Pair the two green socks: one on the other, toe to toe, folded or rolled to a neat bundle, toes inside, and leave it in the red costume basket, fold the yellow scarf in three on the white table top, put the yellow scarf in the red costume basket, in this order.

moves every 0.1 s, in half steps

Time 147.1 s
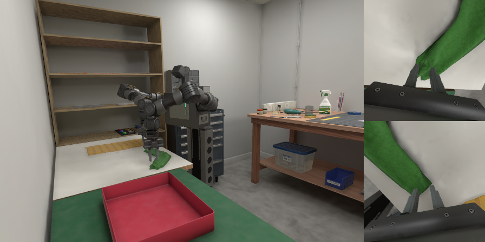C510 R434602609499600500402499479032e394506644 L457605536499600500593501537031e512509532

R453474551500550498509e457482560 L483460519500440498508
R446494557500560498500e450498564 L474476525500430498500
R441500558500560500506 L466488531500426500504
R441500560502562500500 L466498533500424500500
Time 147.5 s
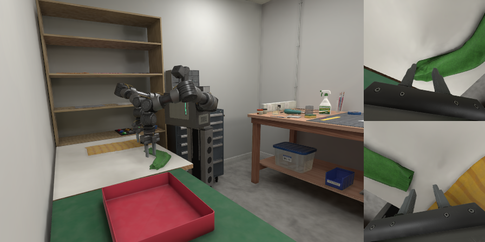C510 R423600620500600500402500520043e385504657 L451601541500600500564500577040e509508534

R443500559502562500505 L468502533500426500504
R446500557500560500500 L468504533500430500500
R448500554500556500500 L470504532500432500500
R461500542500542500500 L476504525500448500500e476502515
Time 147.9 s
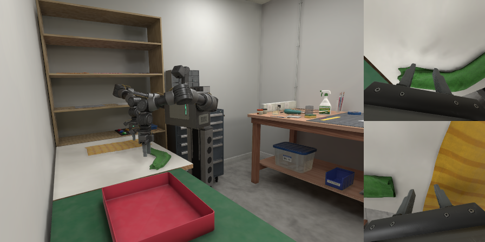C510 R412600631500600500418501558048e376505672 L445602548501600500520500598044e502511537

R476500525500526500500 L484502515500466500500e482490514
R489500512501512502500 Le491486510
R497500503501504502500 L500500502500494502503
hold
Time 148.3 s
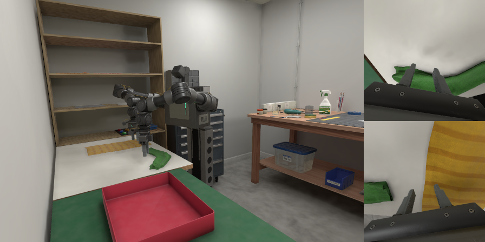C510 R410600634500600500423500564048e374506676 L444602549500600500509500600047e500510539

L500500500500500500500
hold
hold
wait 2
B500500501
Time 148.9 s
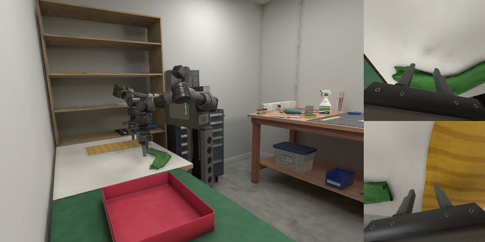C510 R410600634499600500423500564048e374505676 L444602549500600500509500600047e500510539

B500500506
B500500513
B500500521
R503498497 L502500499 B500500527
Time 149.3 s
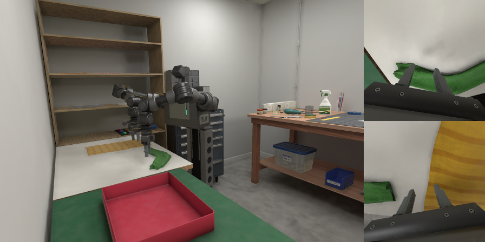C510 R411600630500600500421500561048e374505671 L448602547500600500506500600047e504510539

B500500533
L502498499 B500500540
B500500546
B500500551
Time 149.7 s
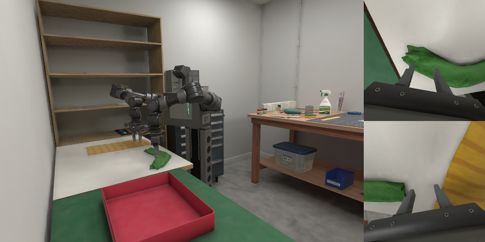C510 R417600617500600500414500552048e376505654 L464602539500600500494500600047e521510538

B500500556
L502500500 B500500561
B500500566
R502500499 B500500569
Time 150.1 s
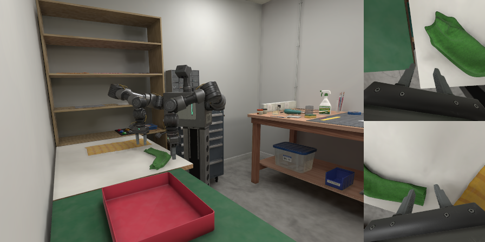C510 R429600600500600500406500535048e382505628 L489602531500600500476500597047e546510541

L502500500 B500500574
B500500576
B500500578
B500500581
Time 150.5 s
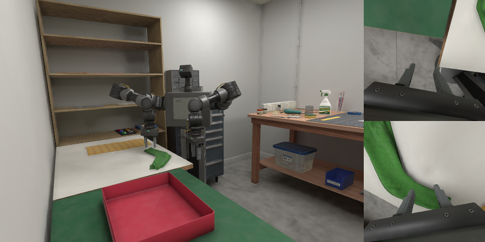C510 R449600581500600500401500512048e396505597 L523602529500600500454500589047e576510550

B500500583
B500500584
B500500585
B500500584
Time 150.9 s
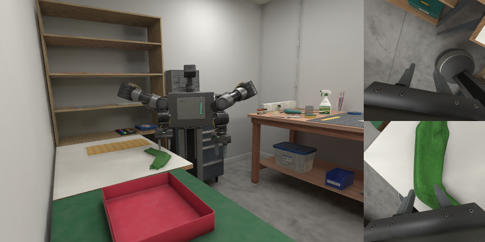C510 R474600566500600500401500487048e419505569 L559602534500600500433500574047e605510569

B500500583
B500500581
B500500579
B500500578
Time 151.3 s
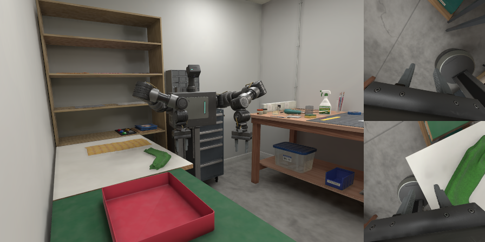C510 R502600558500600500407500463048e448505548 L593602549500600500417500555047e628510594

B500500574
B500500571
B500500566
B500500561
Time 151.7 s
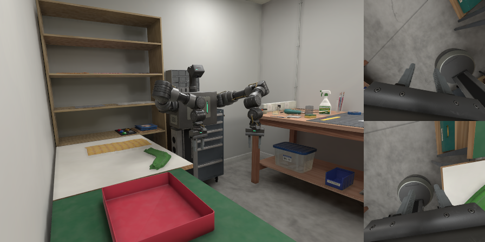C510 R527600558500600500417499444048e477505535 L618602568500600500407500536047e643510619

B500500558
B500500552
L498500500 B500500547
R498500500 B500500540
